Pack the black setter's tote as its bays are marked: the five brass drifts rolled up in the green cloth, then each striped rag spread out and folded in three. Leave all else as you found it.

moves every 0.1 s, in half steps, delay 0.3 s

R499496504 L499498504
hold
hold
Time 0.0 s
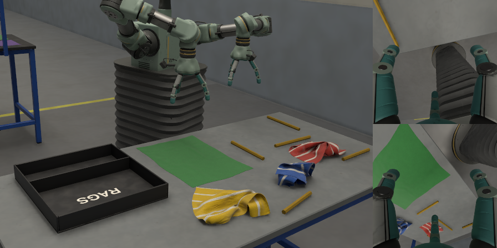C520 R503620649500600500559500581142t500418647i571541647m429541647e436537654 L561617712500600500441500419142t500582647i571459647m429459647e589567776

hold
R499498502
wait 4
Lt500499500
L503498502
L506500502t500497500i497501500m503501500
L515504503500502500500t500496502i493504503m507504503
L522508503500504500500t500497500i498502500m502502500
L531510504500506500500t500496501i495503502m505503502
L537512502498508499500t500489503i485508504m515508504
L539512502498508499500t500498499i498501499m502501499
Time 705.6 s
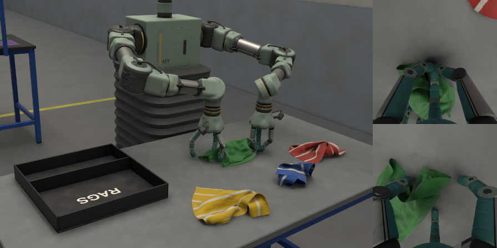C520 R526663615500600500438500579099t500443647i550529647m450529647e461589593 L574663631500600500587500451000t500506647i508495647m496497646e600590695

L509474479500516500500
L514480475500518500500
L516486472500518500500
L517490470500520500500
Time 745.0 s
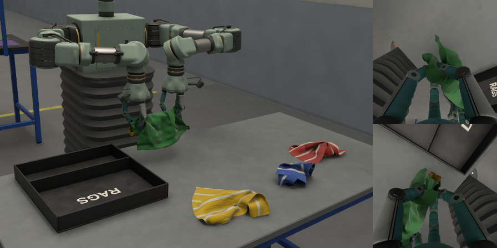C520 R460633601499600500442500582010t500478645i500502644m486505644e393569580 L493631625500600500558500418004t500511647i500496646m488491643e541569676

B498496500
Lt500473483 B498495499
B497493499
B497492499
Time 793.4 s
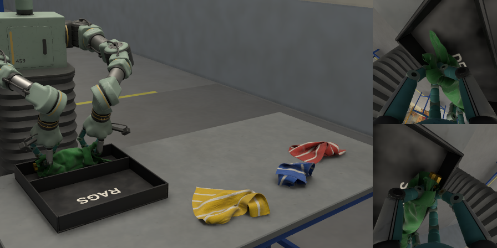C520 R391652567475590534454457578010t500478645i500502644m485504644e349582587 L426652587475591534546542422003t500510647i501496646m488493642e440582637

R494502506 L498502506
R494502506 L498504506
R494502506 L497502505
R494500506498500499500 L497500505
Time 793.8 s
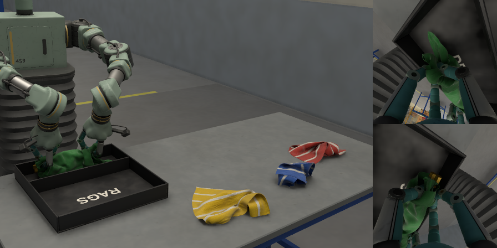C520 R391653567475591534453458578010t500478645i500502644m485504644e349583587 L426653587475591533547541422003t500510647i501496646m488493642e441583637

hold
hold
hold
hold
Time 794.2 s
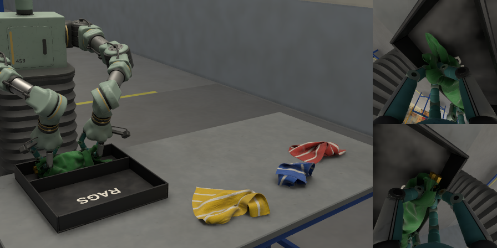C520 R391655567475591534453458578010t500478645i500502644m485504644e349584587 L426655587475591533546541422003t500510647i501496646m488493642e440583637

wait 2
R493492507
R490492508
R489492510
hold
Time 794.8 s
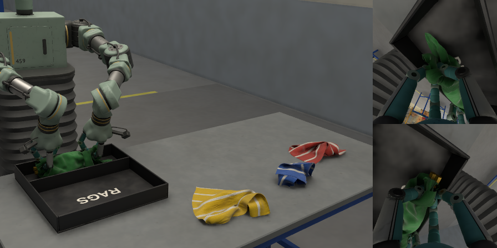C520 R391655567475591533453459578010t500478645i500502644m485504644e348583587 L426655587475591533546541421003t500510647i501496646m488493642e440583637

hold
hold
hold
hold
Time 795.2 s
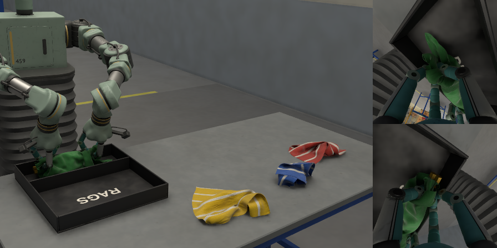C520 R390655567475591533453459578010t500478645i499502644m485504644e347583586 L426655587475591533546541421003t500510647i501496646m488493642e440583637

hold
R494492506498502499500 L498494506499500497500
R495492504
R496492502495502497500 L499494504496500495500
R497494501493500496500 L502494501494498494500
R499494497490500493500 L503494499491498492500
R501494496488500492500 L504494498489500491500
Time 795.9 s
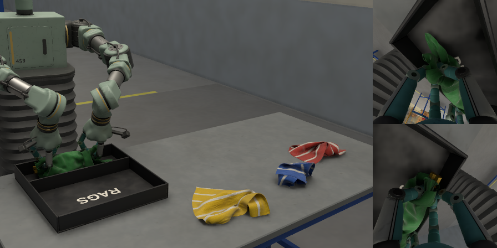C520 R390654567476591533453459579010t500478645i499502644m485504644e346582585 L426655587476591533547540421003t500510647i501496646m488493642e441583637

R502492494488502490500 L504494498488500490500
R502492494486502489500 L505494496488500490500
R503492492484502487500 L505494496486500489500
R503492492483500489500 L505494496486500489500
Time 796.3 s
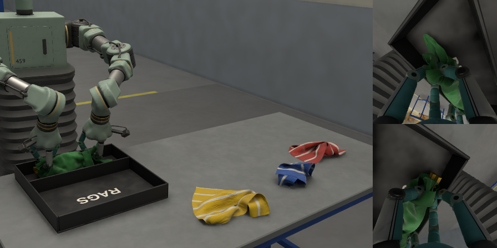C520 R391655566478593529452464580010t500478645i499502644m485504644e344582583 L427655586479593529548535420002t500510647i501496646m488493642e443583639

R505492492485500490500 L506494494486500489500
R505492492485500490500 L506494494488500490500
R505492492488502490500 L509494494488500490500
R505492492488502490500 L506494494488498492500
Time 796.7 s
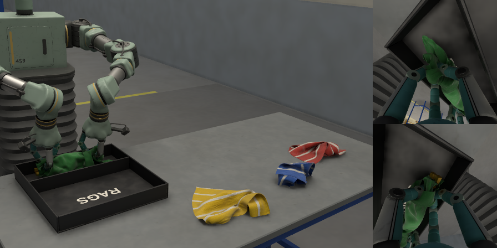C520 R392655564484596522451473583010t500478645i499502644m485504644e338580580 L428655585485596522550527417003t500510647i501496646m488493642e446581641

R504492491488500490500 L507494493488500492500
R504492491487500491500 L507494493488500492500
R504492491487500491500 L507494493488500490500
R505492492488502492500 L507494493488500490500
